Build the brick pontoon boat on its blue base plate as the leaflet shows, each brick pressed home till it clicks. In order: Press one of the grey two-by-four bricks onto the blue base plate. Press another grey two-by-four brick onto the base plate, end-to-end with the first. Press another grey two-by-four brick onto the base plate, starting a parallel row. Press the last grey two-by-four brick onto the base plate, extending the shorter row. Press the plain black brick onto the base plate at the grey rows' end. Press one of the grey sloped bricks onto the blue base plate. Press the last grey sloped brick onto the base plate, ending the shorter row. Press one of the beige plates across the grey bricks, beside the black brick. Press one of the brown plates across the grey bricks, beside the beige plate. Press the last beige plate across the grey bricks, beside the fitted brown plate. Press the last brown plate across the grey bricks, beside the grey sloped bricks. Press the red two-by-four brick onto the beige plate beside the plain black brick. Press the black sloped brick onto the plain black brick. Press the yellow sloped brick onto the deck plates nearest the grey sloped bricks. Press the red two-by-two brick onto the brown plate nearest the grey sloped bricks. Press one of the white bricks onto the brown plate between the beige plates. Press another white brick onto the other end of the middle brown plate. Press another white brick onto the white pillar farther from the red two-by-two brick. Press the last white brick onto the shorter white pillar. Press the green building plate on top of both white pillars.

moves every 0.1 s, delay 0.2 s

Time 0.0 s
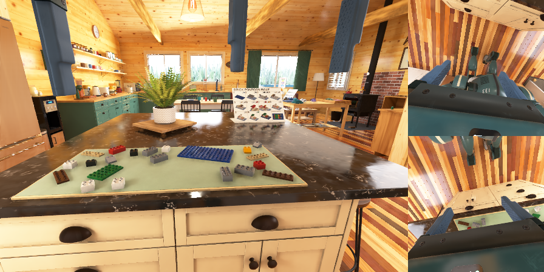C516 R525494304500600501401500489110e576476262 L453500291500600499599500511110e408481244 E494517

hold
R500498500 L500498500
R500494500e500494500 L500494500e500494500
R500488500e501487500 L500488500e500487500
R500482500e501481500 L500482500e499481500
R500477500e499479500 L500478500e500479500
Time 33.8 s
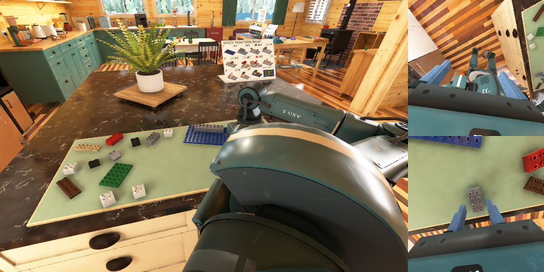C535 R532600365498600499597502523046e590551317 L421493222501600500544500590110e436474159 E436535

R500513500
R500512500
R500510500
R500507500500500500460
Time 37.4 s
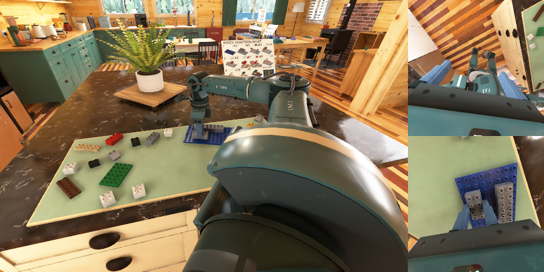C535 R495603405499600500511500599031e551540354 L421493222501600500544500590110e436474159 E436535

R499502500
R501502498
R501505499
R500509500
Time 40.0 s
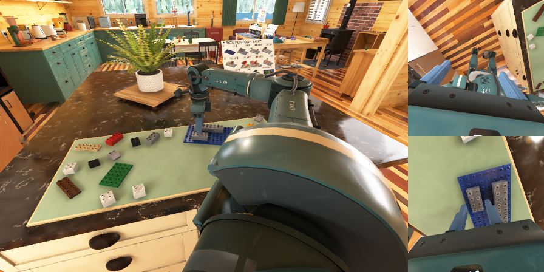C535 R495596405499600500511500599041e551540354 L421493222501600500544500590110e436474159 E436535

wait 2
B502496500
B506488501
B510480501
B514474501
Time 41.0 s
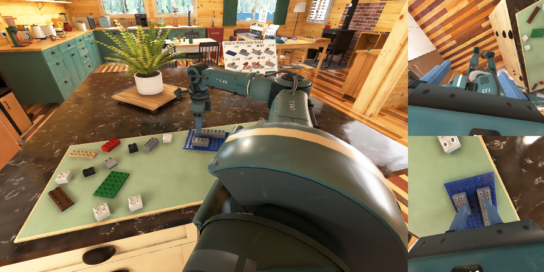C535 R495596405499600500511500599041e551540356 L421493222501600500544500590110e436474161 E436535

B512477501
B508484501
B504492500
hold
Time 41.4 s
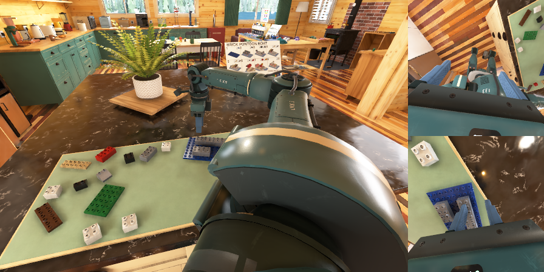C535 R495596405499600500511501599041e551540355 L421493222501600500544500590110e436474160 E436535

hold
hold
hold
hold
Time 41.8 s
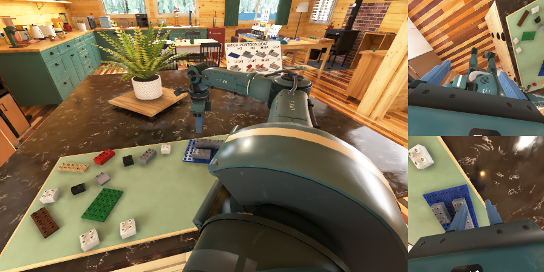C535 R495596405499600500511500599041e551540355 L421493222501600500544500590110e436474159 E436535

hold
R493497495500494500505
R485494490500487500500
R473494484500478500500
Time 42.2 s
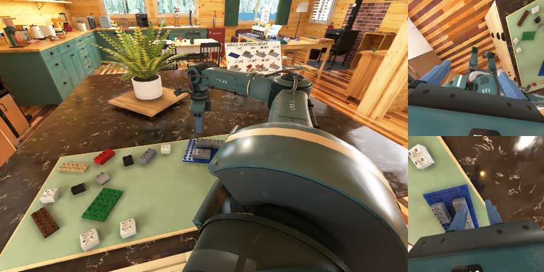C535 R495596405499600500511500599041e551540354 L421493222501600500544500590110e436474159 E436535

R465496478500471500500
R459498474500467500500
R457499473500466500500
R456499472500465500500
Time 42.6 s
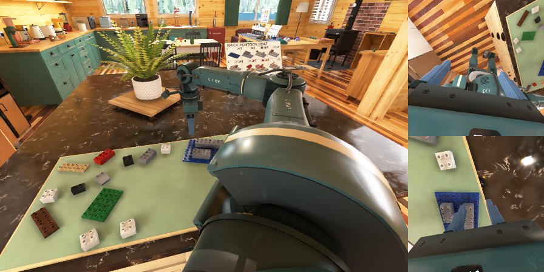C535 R485594398499600500481500598046e548539356 L421493222501600500544500590110e436474159 E436535

R456500472499465500500
R457502473499466500500
R458504473500467501500e470494504
R463506477500471501500
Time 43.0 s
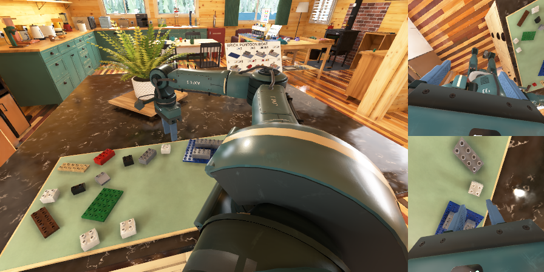C535 R469593388500600500440500580046e537538359 L421493222501600500544500590110e436474159 E436535

R470507482500476500500
R482510489500484500500
R492510495500492501500
R499507498499497501500
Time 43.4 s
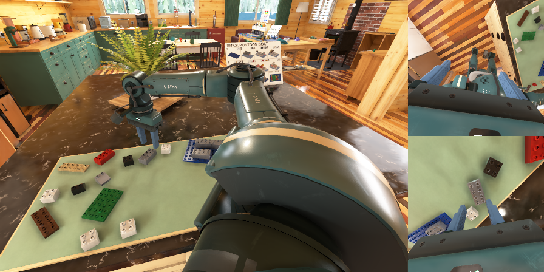C535 R452595377499600500411499545046e525536360 L421493222501600500544500590110e436474159 E436535

R500503499
R500501500500500500500
hold
R500500500
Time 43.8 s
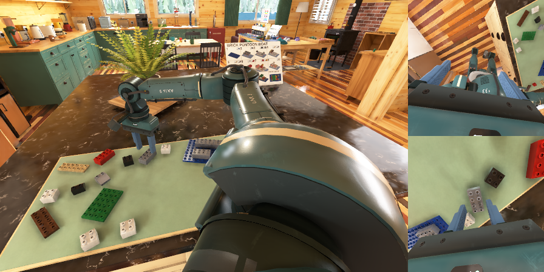C535 R449599375499600499406499534046e523537360 L421493222501600500544500590110e436474159 E436535

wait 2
R500505501
R500511501
R500514500500501500500
R500512500
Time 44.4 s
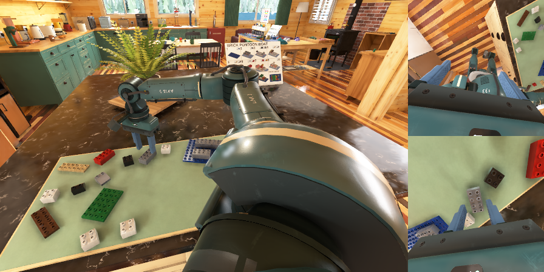C535 R449599375499600500406499534046e523537360 L421493222501600500544500590110e436474159 E436535

R500509500
R500507500500500500460
R500505500500500500460
R500504500500500500460
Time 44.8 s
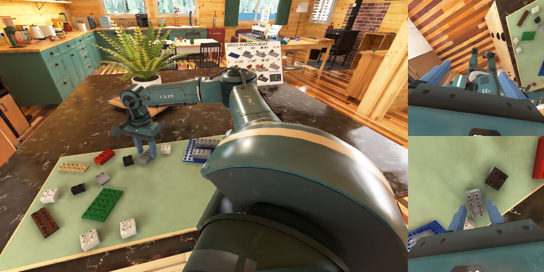C535 R449604375499600500406499535046e522539360 L421493222501600500544500590110e436474159 E436535

R500502500500500500464
hold
hold
R501494500500503500500
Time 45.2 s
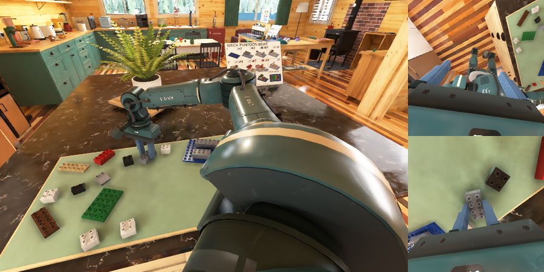C535 R449606375499600500406499535031e522539360 L421493222501600500544500590110e436474159 E436535

R504486500500506500500
R513478500500512500500
R523476499500518500500
R535479500500524500500
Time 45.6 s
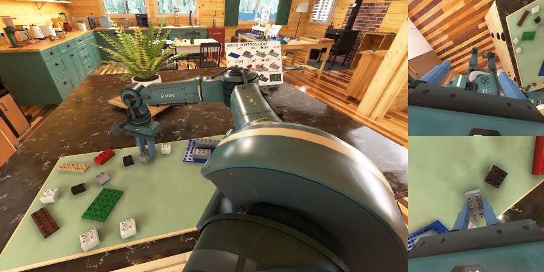C535 R450602375499600500409499541031e523538360 L421493222501600500544500590110e436474159 E436535

R545484500500527499500
R549491500499527499500
R550494499499527500500
R550497499500527500500
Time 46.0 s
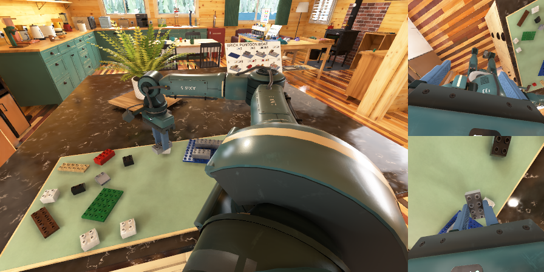C535 R466594375499600500429499571031e538538359 L421493222501600500544500590110e436474159 E436535

R551499499500527499500
R550501500500527499500e540511477
R550502500500527500500
R547502499500526500500
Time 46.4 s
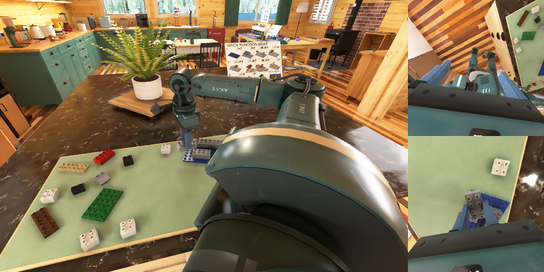C535 R485593375499600500458500591031e557541352 L421493222501600500544500590110e436474159 E436535

R544503499499524499500
R538504499499520499500
R529505500500516500500e519507481
R517507500500510500500
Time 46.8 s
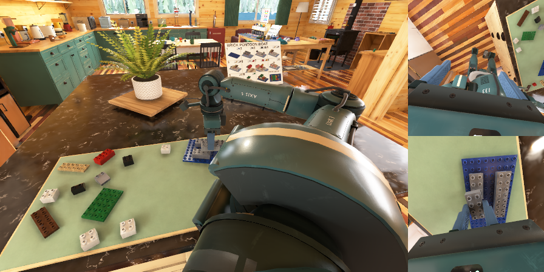C535 R507594375499600499499501600031e573545341 L421493222501600500544500590110e436474159 E436535

R508508500500505500500
R502506500
hold
hold
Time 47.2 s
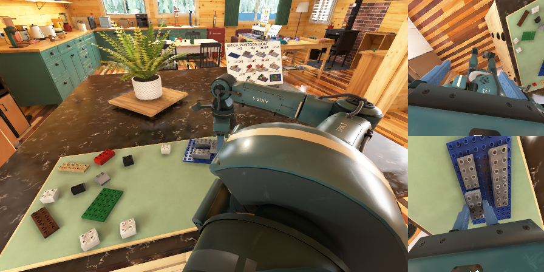C535 R514598375499600499512501599031e578547335 L421493222501600500544500590110e436474159 E436535

R500500500
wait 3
R500503501
R500506501
R500509500
R500510500
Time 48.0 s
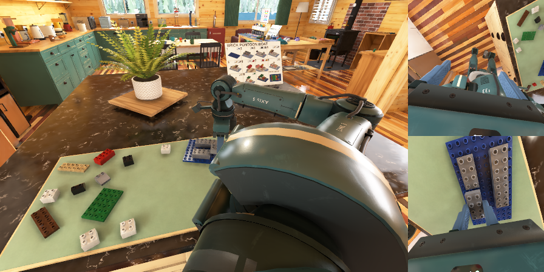C535 R514598375499600499512501599031e578547335 L421493222501600500544500590110e436474159 E436535

R500509500
R500506500
R500505500
R499506500
